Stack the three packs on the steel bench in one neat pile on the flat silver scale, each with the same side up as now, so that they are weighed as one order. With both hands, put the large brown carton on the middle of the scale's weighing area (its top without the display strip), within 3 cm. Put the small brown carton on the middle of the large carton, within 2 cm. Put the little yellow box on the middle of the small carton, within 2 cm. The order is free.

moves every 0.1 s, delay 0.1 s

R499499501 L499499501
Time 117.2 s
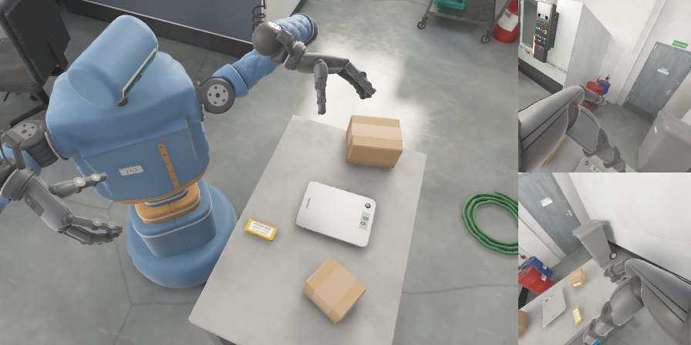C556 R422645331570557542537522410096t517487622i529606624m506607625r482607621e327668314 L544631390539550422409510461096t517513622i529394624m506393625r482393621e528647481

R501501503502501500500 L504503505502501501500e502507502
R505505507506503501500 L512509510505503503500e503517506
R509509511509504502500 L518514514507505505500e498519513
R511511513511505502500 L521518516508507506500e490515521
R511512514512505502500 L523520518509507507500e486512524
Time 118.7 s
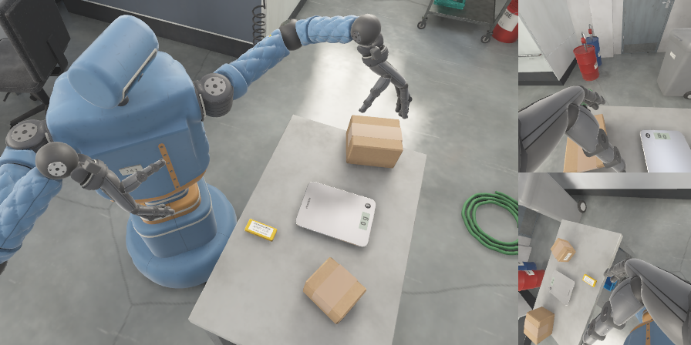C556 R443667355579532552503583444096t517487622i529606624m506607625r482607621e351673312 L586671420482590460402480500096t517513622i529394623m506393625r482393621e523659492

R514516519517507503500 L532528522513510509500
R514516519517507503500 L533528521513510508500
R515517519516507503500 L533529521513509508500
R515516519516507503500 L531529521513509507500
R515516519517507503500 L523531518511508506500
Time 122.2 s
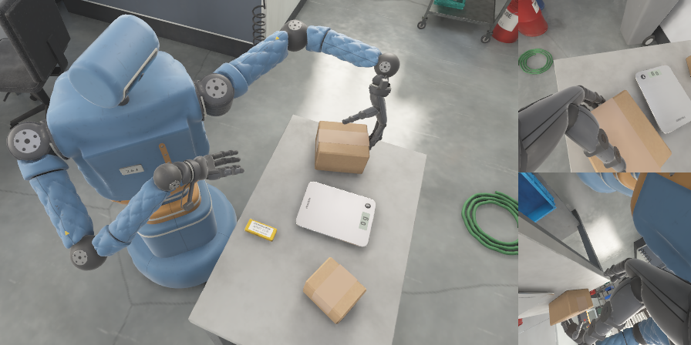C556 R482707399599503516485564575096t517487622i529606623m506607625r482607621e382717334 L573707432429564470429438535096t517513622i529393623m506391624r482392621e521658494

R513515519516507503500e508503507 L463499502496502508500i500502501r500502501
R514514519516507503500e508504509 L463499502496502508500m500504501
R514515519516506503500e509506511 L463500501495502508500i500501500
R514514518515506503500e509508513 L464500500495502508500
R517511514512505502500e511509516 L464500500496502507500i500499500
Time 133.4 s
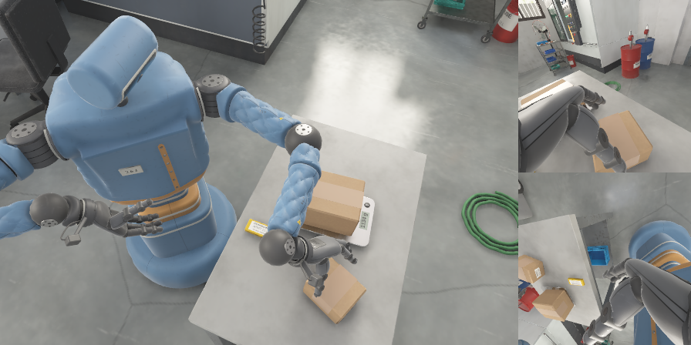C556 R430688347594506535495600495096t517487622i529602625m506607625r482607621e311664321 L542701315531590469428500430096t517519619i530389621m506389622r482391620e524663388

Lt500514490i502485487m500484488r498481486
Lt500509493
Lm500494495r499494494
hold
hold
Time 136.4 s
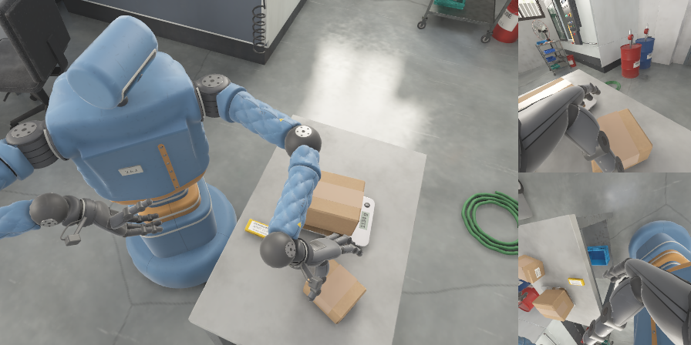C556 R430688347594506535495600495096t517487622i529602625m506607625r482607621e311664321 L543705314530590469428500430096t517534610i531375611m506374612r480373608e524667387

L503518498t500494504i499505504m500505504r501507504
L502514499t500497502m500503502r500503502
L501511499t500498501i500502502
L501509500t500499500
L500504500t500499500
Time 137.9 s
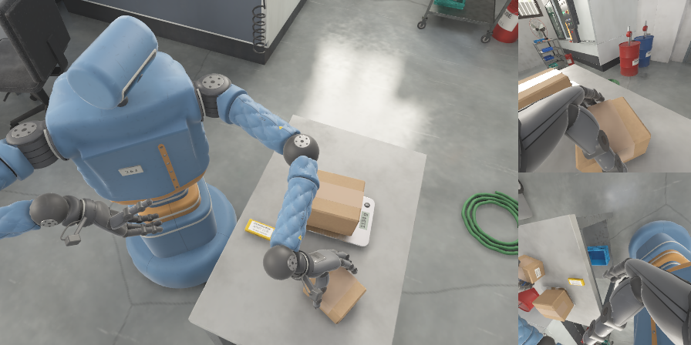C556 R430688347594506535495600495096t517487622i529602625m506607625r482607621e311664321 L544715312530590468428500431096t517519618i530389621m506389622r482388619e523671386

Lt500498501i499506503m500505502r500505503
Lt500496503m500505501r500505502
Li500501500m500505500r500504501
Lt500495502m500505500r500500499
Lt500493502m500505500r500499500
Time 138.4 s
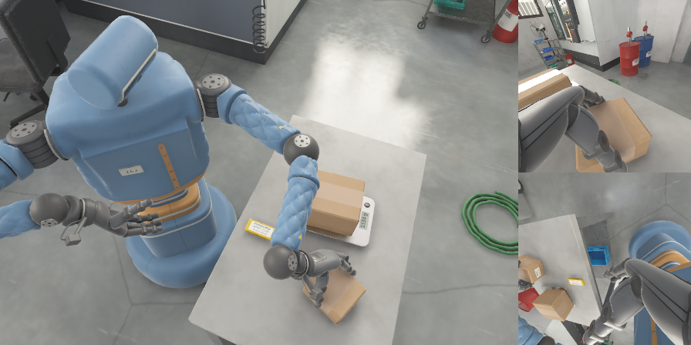C556 R430688347594506535495600495096t517487622i529602625m506607625r482607621e311664321 L544715312531590468428500431096t517514621i529394623m506397624r482394621e523671386

Lm500501500r500498500
Lt500493502i500506502m500503501r500503501
Lt500478504i499515504m500508501r500503501
Lt501461504i498524505m500513501r500506502
L500497501t501456502i498525504m500514500r500506501
L500492502t502452502i498526503m500517499r500504501
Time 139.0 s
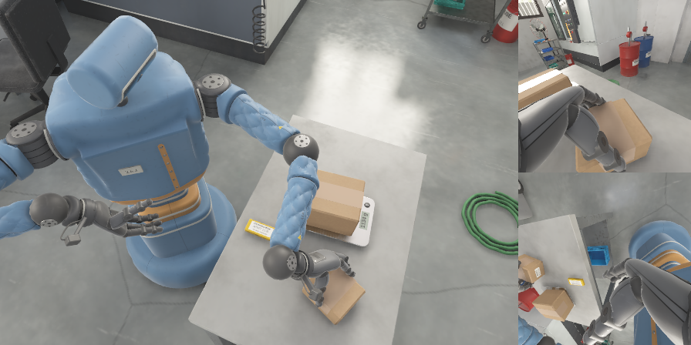C556 R430688347594506535495600495096t517487622i529602625m506607625r482607621e311664321 L544715312531590468428500431096t516511622i529398625m506400625r482397622e523671386

L500484502t503452502i498528502
L500473502t505452502i498527502r500503500e497484497
L499467502r500503500e497483499
R498498502 L498466502
L499477502t506453502i498526502m500518499r500505501
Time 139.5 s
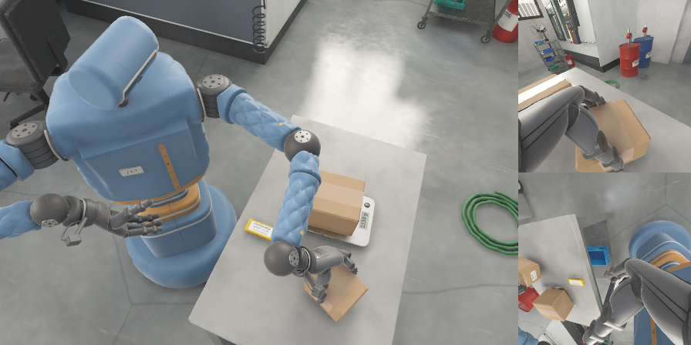C556 R430688347594506535495600495096t517487622i529602625m506607625r482607621e311664321 L544706312530590468428500431094t515510622i528400625m506399625r482398622e523665386

L499487501
hold
hold
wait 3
Lt506453502i498525502r499505501
L499494503
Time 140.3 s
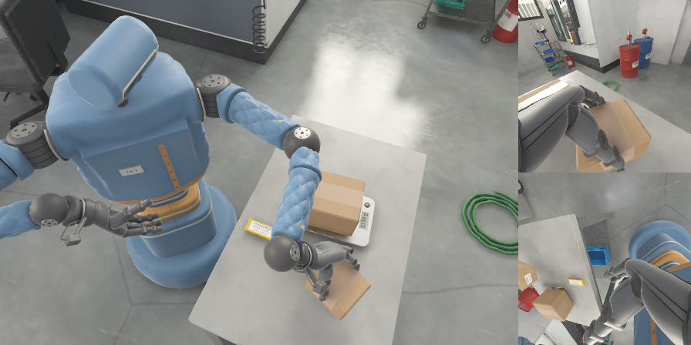C556 R430688347594506535495600495096t517487622i529602625m506607625r482607621e311664321 L544703312530590468428500431094t516510623i528400625m506399624r482398622e523664386

L499487506500502500500
L499479511500505500500r499504501
L500471516500510500500i498526502r499504501
L501466520499515500500i498526502r499504501e518485527
L502464523499517500500i498526502r499504501e519480535
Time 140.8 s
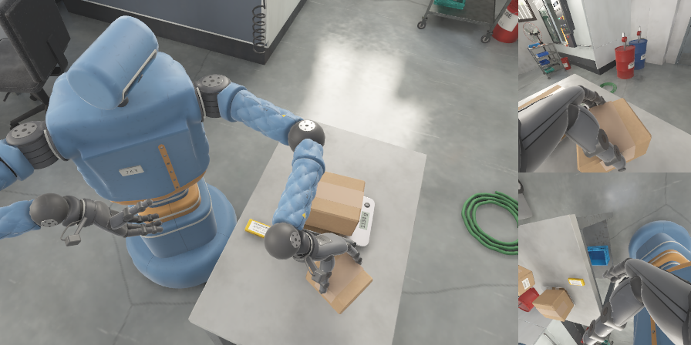C556 R430688347594506535495600495096t517487622i529602625m506607625r482607621e311664321 L544695317526590465420500439094t518510623i529399625m506399624r483399622e529660396

L502466526500518500500t504454502i498525502r499504501e518480539
L503469530500518500500i498525502r499504501e517486540
L503474533500518500500i498525502r499504501e517494543
L503477535500518500500i498525502r499504501
L503481537500518500500i498525502r499504501
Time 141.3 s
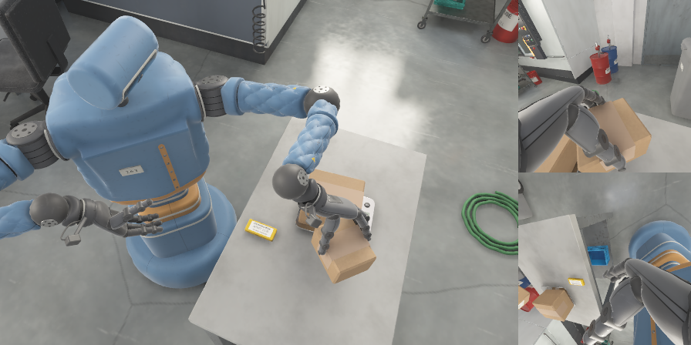C556 R430688347594506535495600495096t517487622i529602625m506607625r482607621e311664321 L546680332513590458405500470094t518510623i529399624m506399624r483399622e539654420

L503485539500518500500i498525502r499504501
L503489539500518500500i498525502r499504501
L503493540500518500500i499525503r499504501
L503495539500518500500i499525502r499504501
L503498539500518500500t503454502i499525502r499504500
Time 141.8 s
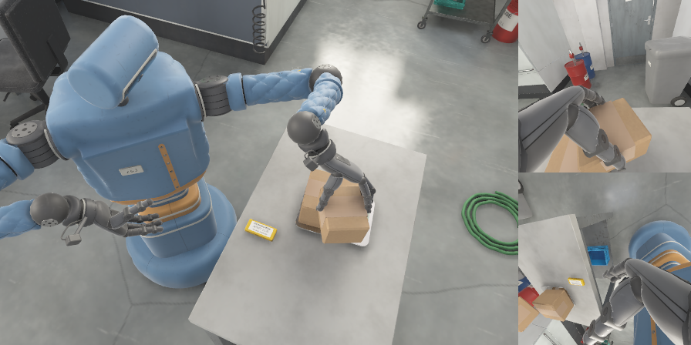C556 R430688347594506535495600495096t517487622i529602625m506607625r482607621e311664321 L548676352498590456400500504094t518510623i529399624m506399624r483398622e543663449

L503501539500518500500i499526502r499504501
L503505537500513500500i499525502r499504501
L502508533500507500500i499525502r499505501
L501510523i499525502r499504501
L500509514i499525502m499518500r499504501
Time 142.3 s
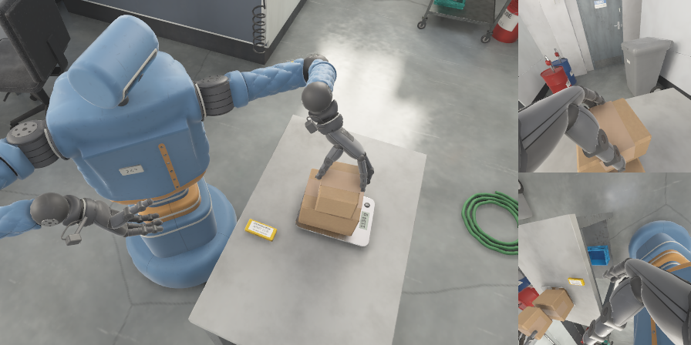C556 R430688347594506535495600495096t517487622i529602625m506607625r482607621e311664321 L549681371488590458404500528094t517510623i529400624m506399624r483399622e537673471

L499507508i499525502m499518500r499504501
L498505505t504455502i499525502m499518500r499504501
L499501503i499525502m499518500r499504501
Li499525503m499519500r499504501
L498499502i499525503m499519500r499504501
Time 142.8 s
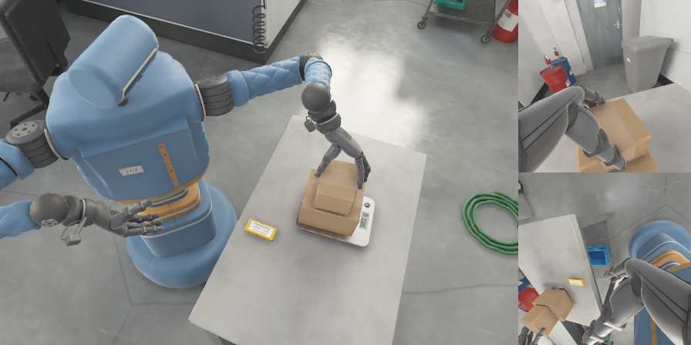C556 R430688347594506535495600495096t517487622i529602625m506607625r482607621e311664321 L550685374488590458404501528094t518510623i529399624m506399624r483398622e536674474

Li499525503m499519500r499504501
Li499526503m499519500r499504501
L498502501t501460503i499523503m499517500r499504501
Lt500482503i500510502m500508500r499502500
L498501501t500501500i500499500m500499500r500499500
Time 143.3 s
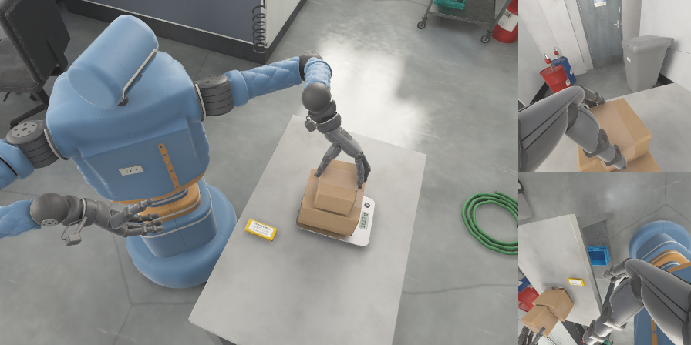C556 R430688347594506535495600495096t517487622i529602625m506607625r482607621e311664321 L550685374488590458404500528094t519510623i529399624m506399625r483398622e536674474

hold
Lt500501500i500499500m500498500r500498500
Li500499500m500498500r500498500
Lt500501499i500498499m500497500r500496499
Lt499505497i501493497m500491498r499494497
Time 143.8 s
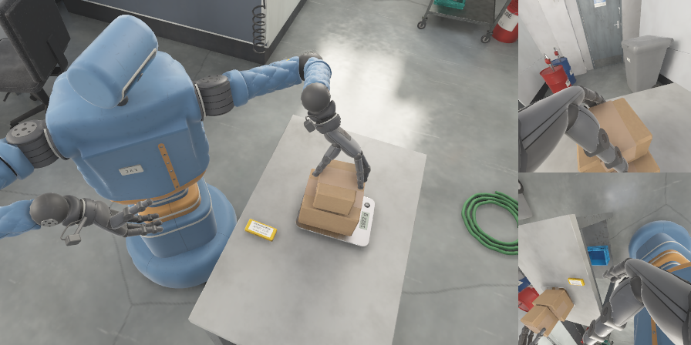C556 R430688347594506535495600495096t517487622i529602625m506607625r482607621e311664321 L549686374488590458404501528096t519514622i529395624m506396624r482395622e536674474

Lt498512493i502485491m500487494r498484490
Lt497516491m500487492r498484489
Lt498510495i501492494r499489493
Lt499503499i500498498m500496497r500498499
hold
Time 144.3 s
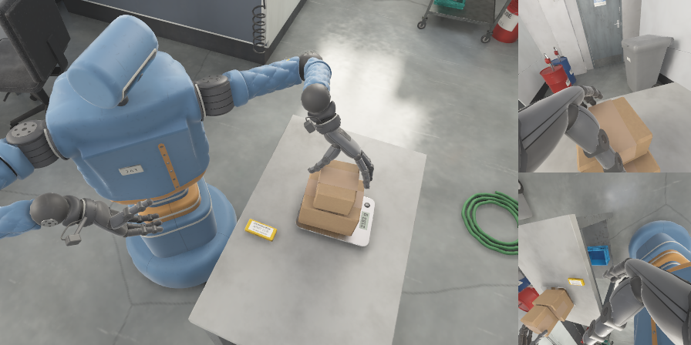C556 R430688347594506535495600495096t517487622i529602625m506607625r482607621e311664321 L550686374488590458404500528096t517530613i531380615m506381617r480378611e536674475

hold
Lt500499500
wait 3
Lt500502499
hold
L499498500
hold
hold
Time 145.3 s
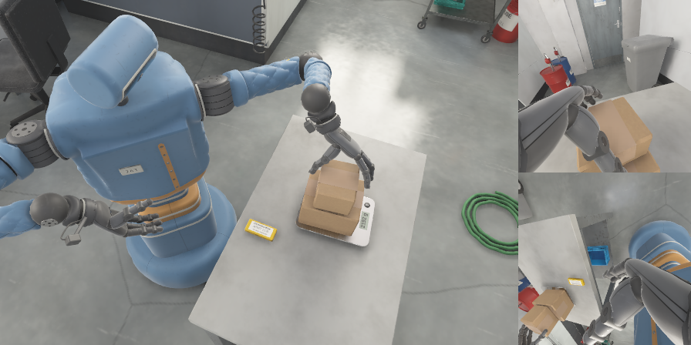C556 R430688347594506535495600495096t517487622i529602625m506607625r482607621e311664321 L550686374488590458404500527096t517525616i531381615m506380616r481380613e536674474

L499498501
R499497501 L499496501
R499492502e501504500 L499491502e500490500
R499485502e501504501 L498484502e499480503
R498480502499500499500e501499503 L498479502e499473503
R498476501e502496503 L498476501e500474500
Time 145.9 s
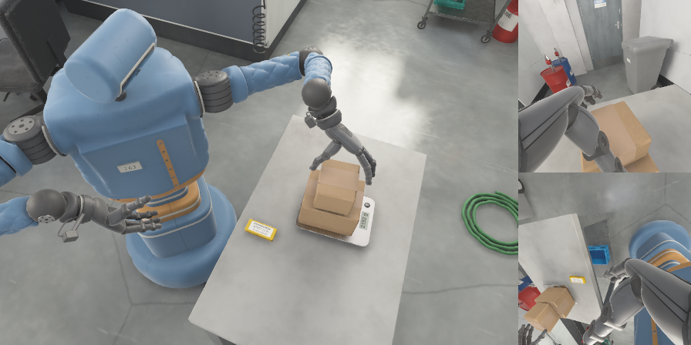C556 R430683347594506535496600494096t517487622i529602625m506607625r482607621e311664322 L549680375488590458404500527096t517525616i531381615m506380616r481380613e536667476

R499477500e503494503 L499477500e501479498
R499480501e503492503 L499479500e501481499
R499483501e502492504 L499482501499500500500e500483500
R499482501e502491504 L498483501e500483500
R499483501e501490504 L499482501e500482500
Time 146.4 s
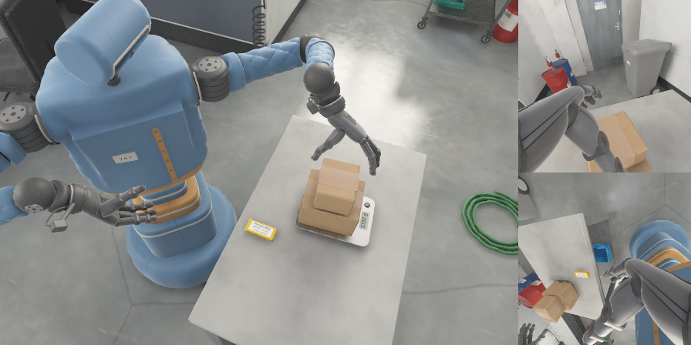C556 R430672347594506535496600494096t517487622i529602625m506607625r482607621e312659324 L549669375488589457404500528096t517525616i531381615m506380616r481380613e535656476

R499483501e501490504 L499483501e501482498
R499483500e501489504 L499482500e501482498
R499482500e502489504 L499481501e501482498
R499482501e502489504 L499482501e501482498
R499480501e502488504 L499480500e501481498
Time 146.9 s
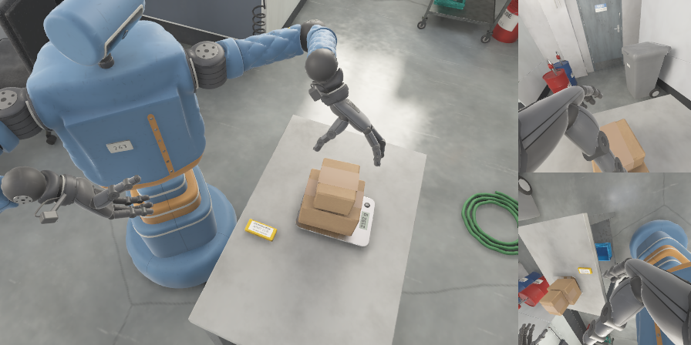C556 R430663347594506535496600494096t517487622i529602625m506607625r482607621e312653326 L549660375488590457404500528096t517525616i531381615m506380616r481380613e535646476

R499479500e502487504 L499480500e501480498
R499481500e502487504 L499480501e500481498
R499481500500500500500e502488504 L499480501e501482498
R499481501e502489504 L498480500e501482497
R499480501e503489504 L498480500e501481497
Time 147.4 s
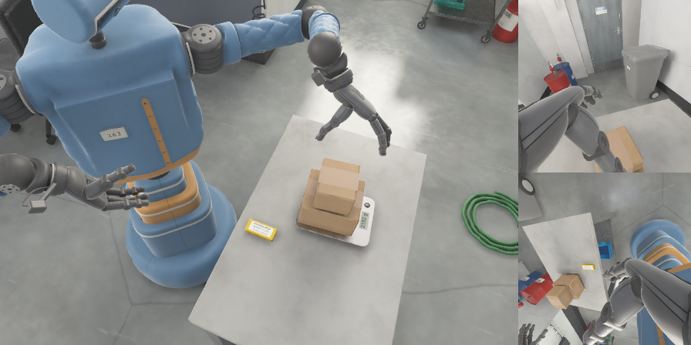C556 R430652347593506535496600494096t517487622i529602625m506607625r482607621e313646328 L549650375488590457404500528096t517525616i531381615m506380616r481380613e535635476

R499481500e503489504 L499480500e501481497
R499484500e502491504 L500484500501500500500e500482498
R499489500e503496504 L499490500e500486498
Re503503502
R499499500501500500500 L499498500
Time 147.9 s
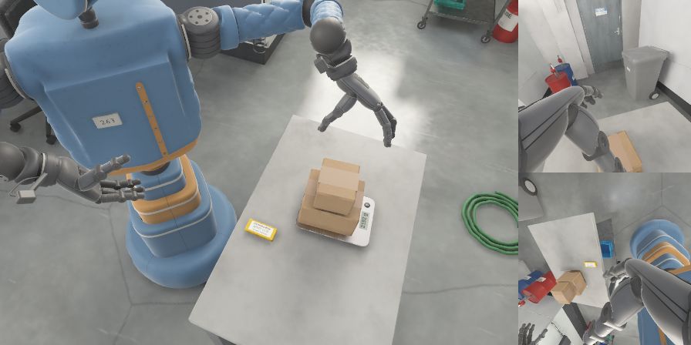C556 R430646347593506535496600494096t517487622i529602625m506607625r482607621e314643330 L550644374488590458404500528096t517525616i531381615m506380616r481380613e535627476

L499498500
R499497501500500500500
hold
hold
hold
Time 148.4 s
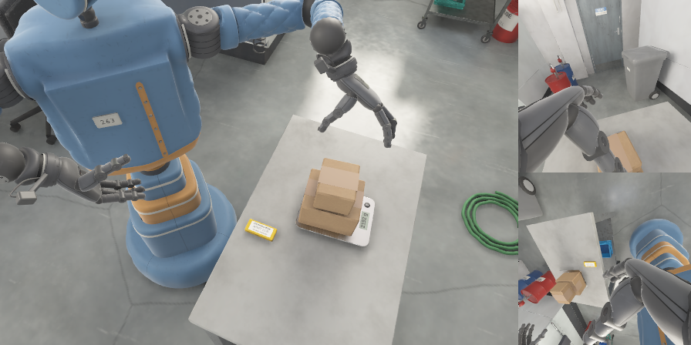C556 R430646347593506535495600495096t517487622i529602625m506607625r482607621e314643330 L550643374488590458404500528096t517525616i531381615m506380616r481380613e535627476

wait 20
Li500501501
Lt500499501i500503503m500512503r501505502
Lt500495503i499508506m500547497r503532505
Lt500490505i499512507m500566478r506569485
Lt500489505i499511506m500559458r505570461
Lr503543453
Lm500510482r501514470
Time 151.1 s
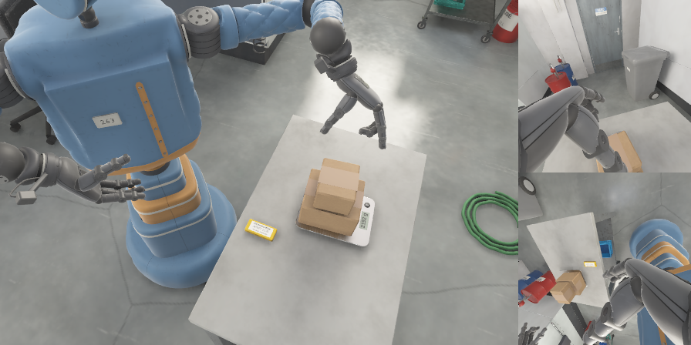C556 R430646347593506535495600495096t517487622i529602625m506607625r482607621e314643330 L550643374488590458404500528077t517515621i529392623m506451588r487454590e535627476

Lm500502493
Lm500501496r500501494
hold
hold
hold
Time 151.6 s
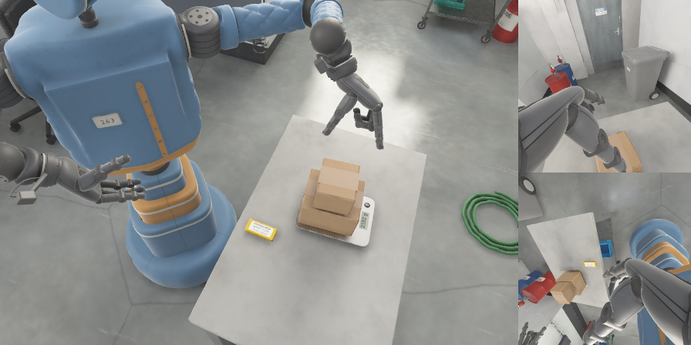C556 R430646347593506535495600495096t517487622i529602625m506607625r482607621e314643330 L550643374488590458404500528071t517513622i529394624m506456575r487459567e535627476

L497499501500501499500i500501500
L490505498501505497500t499494502i499506502
L481513495503510493500t500489502i499511501
L472522492504515489500t500488502i499515501
L464529490505520486500t500489500
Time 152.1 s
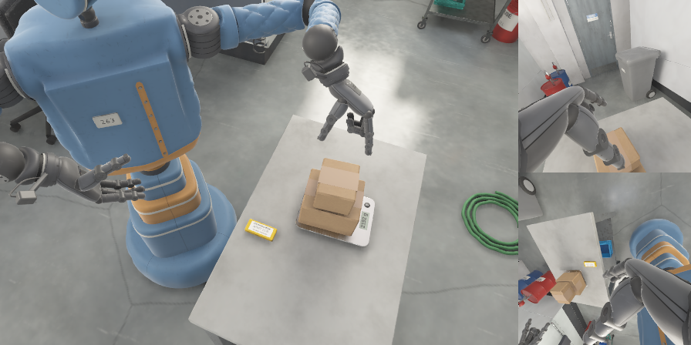C556 R430646347593506535495600495096t517487622i529602625m506607625r482607621e314643330 L543650372491593463409508541056t517503624i528406625m506456575r487459567e535628476

L461535490506522485500t500490500i499509500
L461538489506523485500t500492500i500504500
L463540490507524484500i500504500
L464541490507524484500t500496500i500503500
L465542491506523484500t500486499i499514499m500500497r500500497
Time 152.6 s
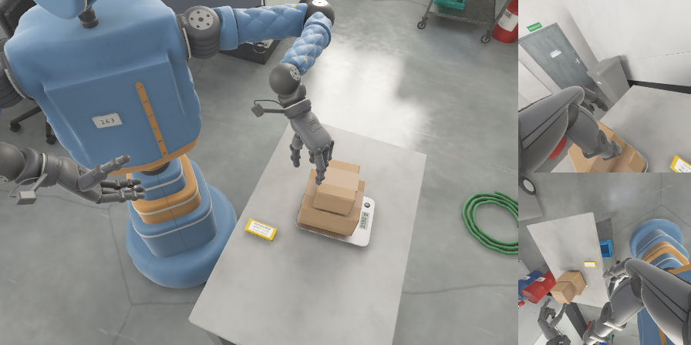C556 R430646347593506535495600495096t517487622i529602625m506607625r482607621e314643330 L523672366507597476441523577040t517492624i527415625m506456575r487459567e537633470

L466543492506523484500t500502500i500501500m500499500r500501500
L467544492506524484500t499503500i500497500m500500501
L469545492507524484500t500506500
L470546492507523485500e500521475
L471547493506523485500
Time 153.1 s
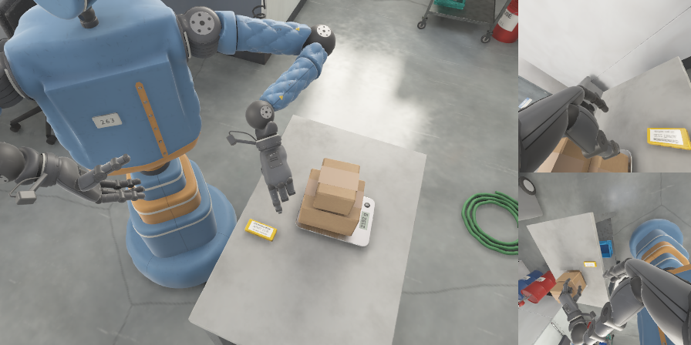C556 R430646347593506535495600495096t517487622i529602625m506607625r482607621e314643330 L506697361526595481488522597039t517492624i527416625m506456575r487460567e537644457

L473545494506523485500
L475544495506521486500
L481538495504516489500
L488532496503511492500
R499499501 L496527498502506496500
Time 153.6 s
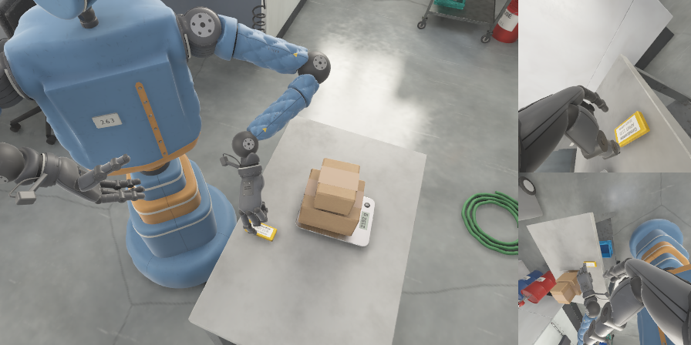C556 R430646347593506535495600495096t517487622i529602625m506607625r482607621e314643330 L496720358541589478526511596039t517492624i527416625m506456575r487460567e534656447

L502523498500502499500e497507495
L504518499500501500500
L503512499
L501506500
hold
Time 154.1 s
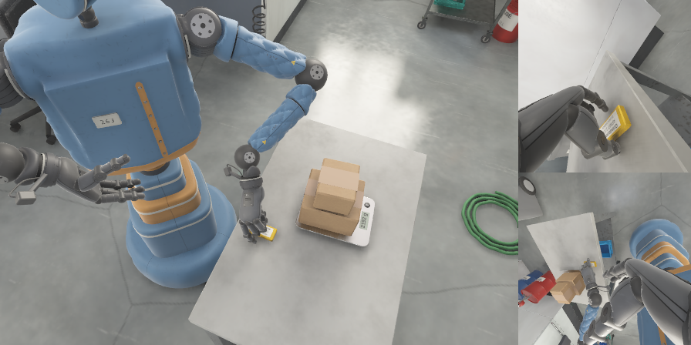C556 R430646347593506535495600495096t517487622i529602625m506607625r482607621e314643330 L497729357542588478528510595039t517492624i527416625m506456575r487460567e533659445

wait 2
Lt500497500i500501500
Lt500494500i500504500
hold
Li499505500
Lt500498500i499505500
Lt500498500i499505500
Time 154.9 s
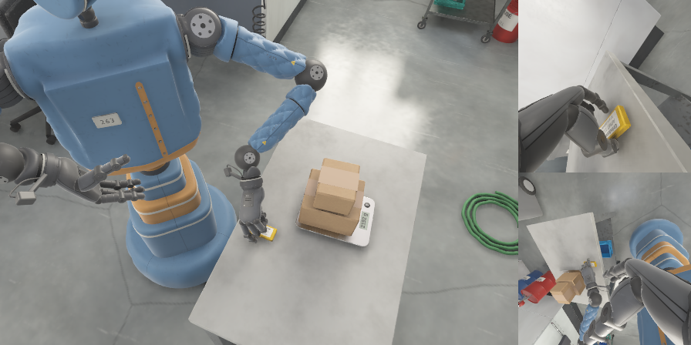C556 R430646347593506535495600495096t517487622i529602625m506607625r482607621e314643330 L497729357542588478528510595032t517487624i527420625m506456575r487460567e533659445

Lt500498500i499505500
Lt500497500i499506500
Lt500496500i499506500
Lt500496500i499506500
Lt500495500i499506500
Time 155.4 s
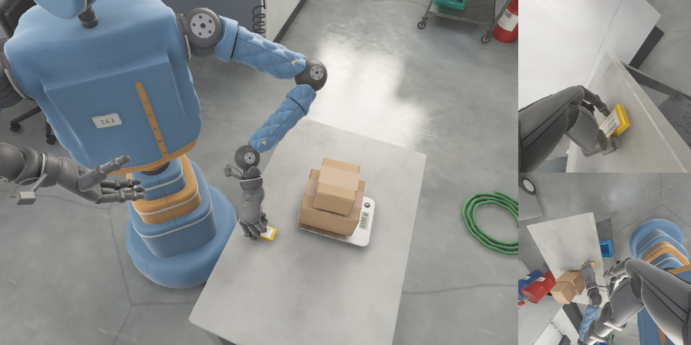C556 R430646347593506535495600495096t517487622i529602625m506607625r482607621e314643330 L497729357542588478528511595024t517483624i526429625m506456575r487460567e533659445

Lt500497500i499504499
Lt501490498i499510497m500500498r500499498
Lt502483497i499516495m500500497r500500497
Lt502481496i499518494
L499494501t502480496i498519494m500500497r500500497
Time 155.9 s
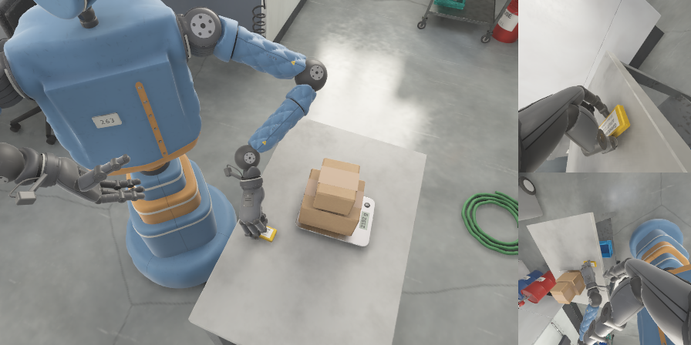C556 R430646347593506535495600495096t517487622i529602625m506607625r482607621e314643330 L497729357542588478528511595021t516482624i525432625m506456573r487460565e533659445

L499488501t503480496m500500497r500500497
L499480500m500500497r500500497
L499474501m500500497r500500497
L500474501
L500478501m500500497r500499497
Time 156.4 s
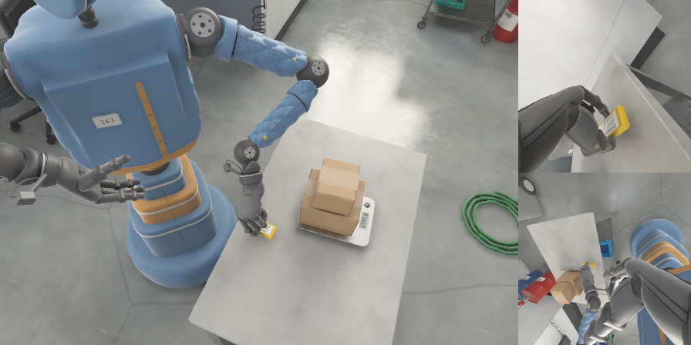C556 R430646347593506535495600495096t517487622i529602625m506607625r482607621e314643330 L497720357542588478528511595021t515481623i525432625m506456569r487460560e534655446

L499487501
L499494501t505480496m500500497r500499498
hold
hold
Lm500499498r500499499
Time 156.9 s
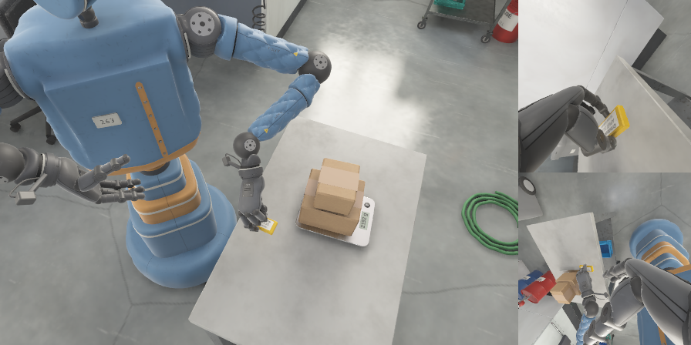C556 R430646347593506535495600495096t517487622i529602625m506607625r482607621e314643330 L497716357542588478528511595021t516481624i525432625m506456565r487459557e535653447

hold
hold
L500500500
hold
L499499501
hold
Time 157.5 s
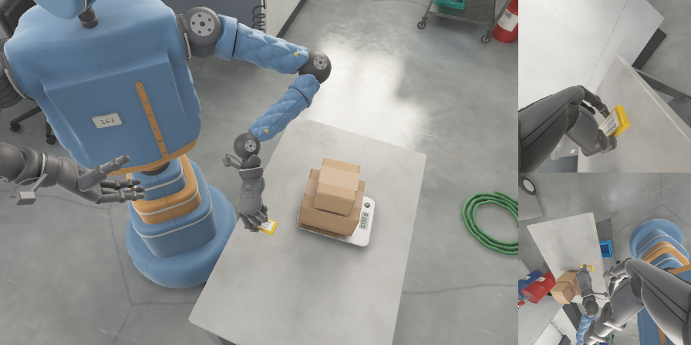C556 R430646347593506535495600495096t517487622i529602625m506607625r482607621e314643330 L497716357542588478528511595021t516481624i525432625m506455563r487458557e535654447

hold
hold
L500497501
L501488501
L502476501499499500500
L503464502499497500500
